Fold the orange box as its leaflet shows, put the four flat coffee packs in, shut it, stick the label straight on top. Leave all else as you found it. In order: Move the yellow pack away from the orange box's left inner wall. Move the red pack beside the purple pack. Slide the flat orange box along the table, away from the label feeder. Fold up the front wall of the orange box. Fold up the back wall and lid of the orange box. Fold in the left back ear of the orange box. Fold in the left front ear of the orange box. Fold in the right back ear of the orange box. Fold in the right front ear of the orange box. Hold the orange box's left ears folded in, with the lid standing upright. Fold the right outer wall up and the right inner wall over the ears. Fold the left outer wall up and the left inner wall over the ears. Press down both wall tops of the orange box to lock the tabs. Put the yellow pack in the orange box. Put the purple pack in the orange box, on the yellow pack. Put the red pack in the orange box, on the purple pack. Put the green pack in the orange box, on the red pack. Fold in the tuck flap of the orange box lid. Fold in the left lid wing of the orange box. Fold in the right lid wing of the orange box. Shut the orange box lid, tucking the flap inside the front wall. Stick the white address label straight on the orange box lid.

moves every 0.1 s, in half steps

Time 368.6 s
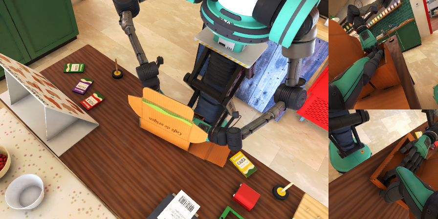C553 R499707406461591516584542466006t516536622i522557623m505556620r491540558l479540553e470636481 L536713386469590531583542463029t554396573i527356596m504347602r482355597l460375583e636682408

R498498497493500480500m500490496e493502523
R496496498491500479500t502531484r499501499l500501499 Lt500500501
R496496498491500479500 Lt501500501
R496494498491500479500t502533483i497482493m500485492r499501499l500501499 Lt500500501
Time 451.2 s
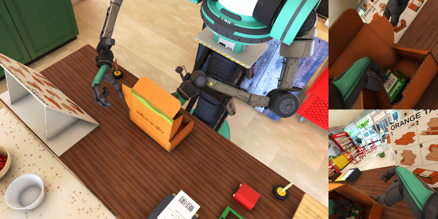C553 R464685398563550441432499427046t515517624i524578625m506578625r490540566l479539559e467636524 L507699387482596477588526540000t512453620i519456623m505451625r490458559l479460554e620676395

R551504517 Lt508474487r500499497
R556498500t501497500 Li501511494m498517490l500499498
R554488481 Li498510494
R545482470t502499500i500497500m500497500 Lt506476487i498510495m498518489
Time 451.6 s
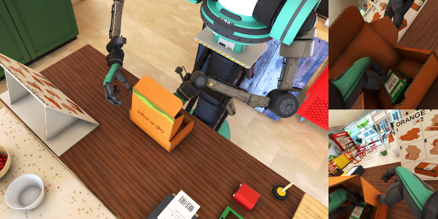C553 R475685400563550441432499427044t512519624i524578625m506578625r490540566l479539559e467632526 L507698386483596476588526540000t512451621i521456623m507448626r490457556l478458551e620676395

R531482468t503504500m500498500r500500499 Lt506479489i499508496m498516491r500499499l500500499
R521486474t503513499i499494499m500495499r500500497l500500498 Lt505487493i500504499m498511494r500499498l500499498
R511492484502500499500t504523495i499490498m500490497 Lt504496497i501500501m499507497r500499498
R507494490t504525494i499488498m500488497r500500497l501500497 Lt502504500i501495502m500502499r500499498l500499498
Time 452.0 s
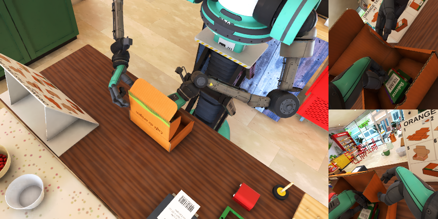C553 R480682396563551441432499427034t513525623i523573625m506574625r490540564l479539558e464625520 L507698386482596476588526541000t514451621i524457623m504449625r490456555l478457549e620676395

R504496492t504526491i499486497m500487496r500500497l501501497 Lt502506501i502494502m502500500r500500501l501501501
R504496492t504520492i499488497m499490497r500500497 Lt501505501r500501503l501502503
R506496491t503512495i499492498m499494498r500500497l501501498 Lt501505501i503494502r500502504l501502504
R507494492t502510497i499491498m500492499r500501497l500500498 Lr500502504l501501504
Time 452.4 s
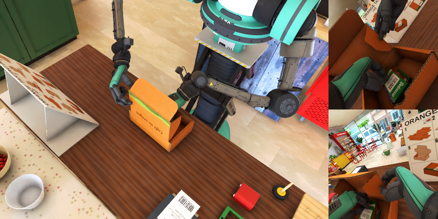C553 R481681395563551441432500427003t515545619i522562623m506562622r490540561l479540555e464623518 L507698386483596476588526540000t513454620i523456623m505449626r490457557l478459551e620676395

R508494491t502506498i500493498m500493499l500500498 Li504493503l501501503
R509494488t502506499i500493499r500501497l500500498 Lt500505501m499500500r500500502
R509494486t502505500i500496500m500496500l500501498 Lr500500501
R511496484t503504499m500497500r500501498 Li504492503
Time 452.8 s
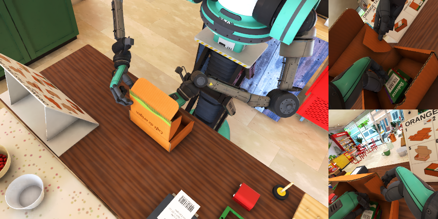C553 R481681395563551441431500427001t513544620i523560623m506560622r490541558l479540552e463622517 L507698386483596476588526540000t513455620i523457623m505449626r490458560l479460554e620676395

R512496486t504502500i500499500m500499500
R509498486t504504500i500497500m500497500r500501499l500501499
R506498488r499502499 Li505492503
R506498488t502509497i500495499m500495499 Lt500505501
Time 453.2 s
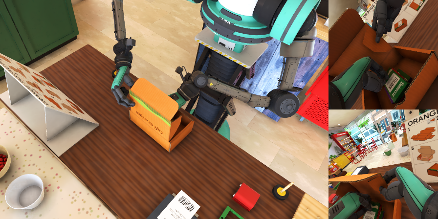C553 R483680393563551441432499427002t515542622i523560624m506560624r490542556l478542551e463621515 L508698386483596476588526541000t513455620i524456623m504449626r490458560l479460554e620676395

R506498488t503515493i499493497m500493497
R507498487t503510495i499495498m500495498
Rt503509497 Lm501500500
Rt503508497i500495499 Lm501501500
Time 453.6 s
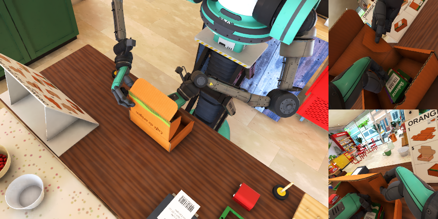C553 R483680392562551441431500427001t514543621i522559624m506559623r490543556l478542551e463620513 L507698386483596476588526541000t512458620i524456623m505449626r490458560l479460554e620676395

Rt504512496i500494499m500494498
hold
Rt504509497m500495499
R507498492t502505498i500497499m500497499 Li504492503
R508498494t500500499i500500499m500500499 Lm500501499
R506498495t500500499i500501500 Lt501501501
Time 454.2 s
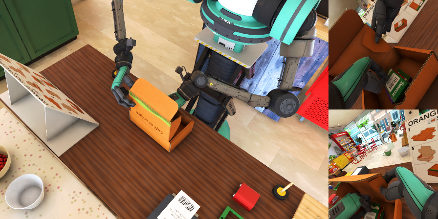C553 R483680392563551441431500427002t513542622i523559625m506559624r490543556l478542551e463620514 L508698386483596476588526541000t512459620i524456624m505449626r490458560l479460554e620676395

R505500496t501499500i500501500m500501500
R500502500t501500500
R498502504t501500500i500501500m500501500 Lm500502499
R498502504t501493501i500506500m500506500r500499501l500500501 Li503494502
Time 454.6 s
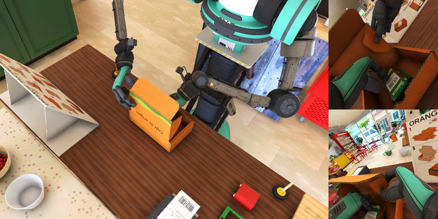C553 R484680393563551441432499427007t513540622i524562625m506562624r490543556l478542551e463620514 L508698386482596477588526541000t513459620i524455624m505449626r490458560l479460554e620676395

R497502502t501482502i500514500m500514500r500498504l500498504
R492498516t502486502i500508500m500508501r500499504l500499503
R483490541t502483501i500508500m500508501r500499503l501497503 Lt501500500
R474482558t502481500i500508500m500508501r500499505l501498503 L507508510502500496500
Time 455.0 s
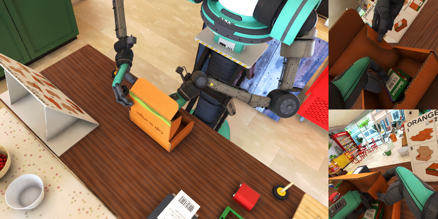C553 R483679397563551441432499427034t515523624i524573625m506573625r490541560l478540554e463620519 L508698386482596477588526540000t512459620i524455624m505450626r490458560l479460554e620676395

R466476564t501487500i500508500m500508500l501499503 L518478524504502495500
R463472561t500495500r500499505l501500503 L536452530508504497500t501501501i502495502r500500501l500500501
R465470560t499502500r500500502 L557434522513506500500t500504501i501494502m500498500r500500502l500500502
R477468545502496503500t499499500i500504500m500504500r500500502l500500502 L564448511516508501500t499509502i500491501m501492500r499499503l500501504
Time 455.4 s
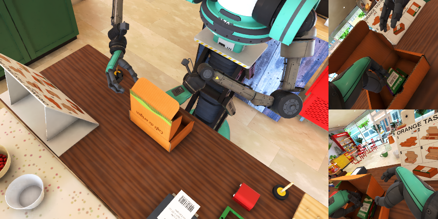C553 R476674409563550441431500427054t515512624i524580625m507580625r490540565l479539558e468622535 L514691391483597482589523539000t514460621i527448626m505450625r490458561l479460555e624675394

R493470523510496507500m500503500 L551466501514508499500t499510501i500488501m501490500r499499503l500501504
R500470503516496511500 L534482494512506499500t500507501i500489501r500500502
R496472495519498511500 L524488492509504498500t501503501i499495499
R496476495520500513500l501500501 L522488493507504500500t501500501i498500498r500501501
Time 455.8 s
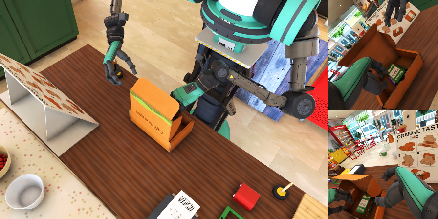C553 R474668412561559447433502426058t515510624i524584625m507583625r490540566l478539559e469618537 L522686391483598490591520537016t513469622i526437627m506440625r490458564l478461559e632672391

R496476498520500513500 L525486493507504500500t501499501
R499470498521498514500t500499500i500501500m500502500 L528486491510506500500t501502501i499498499m500497500r500501501
R501452494533496523500t500497500i500503500m500503500 L545486473517510499500e556462477
R501434484548494534500t500499500i500501500m500502500 L564484451526514501500i500497500m500496500r500501501
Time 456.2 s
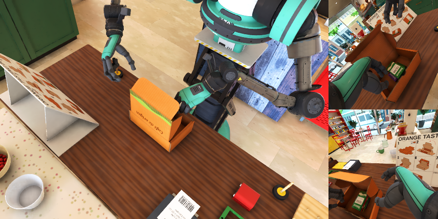C553 R473662412553574459433507426061t515509624i524585625m507585625r490540566l479539560e468614535 L528683390483598498593517534018t514470624i525437625m506438625r490459565l478461559e639668388

R511432459556494540500t500496500i500503500m500503500e473434392 L577482436531518501500t501503501i499496500m500495500
R527442429556492540500e479414350 L579482432534518502500i499498500m500497500
R540458404551492537500 L576482432533518500500t500505500i499495500m500495500
R546476392543492530500 L572484433531520501500t500497500i500503500m500503500e549454498
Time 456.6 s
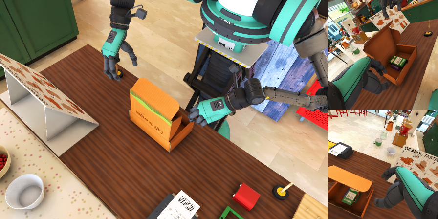C553 R475651401531595492432516428067t515506624i524588625m507588625r490540566l479539560e464600509 L544680378484596521596510525025t515473625i524434625m506433625r490460566l478461559e656654385

R553486389535492526500 L536492419516530511500t500492498i500504499m500504499
R557492391530492523500 L497506407498542524500t500498500i500502500m500502500
R567506401521494517500 L465516398486548531500t500496500i500504500m500504500
R573518414512496509500 L456522400484550532500m500504501
